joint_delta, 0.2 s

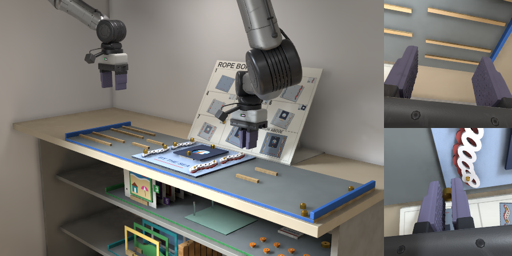R joints 4 22 -51 96 17 -82 49, 294 -117 59, 0 0 -100, -2 100 0, 12. L joints -4 77 -63 135 26 -61 72, 151 340 197, 0 0 -100, -2 100 0, 67. Torso joints 685. Base. Camera -747 -977 415, 67 71 -22, 72 -69 0

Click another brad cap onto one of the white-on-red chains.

R506470490476484499507488 L500499500500500500500500 B500500500
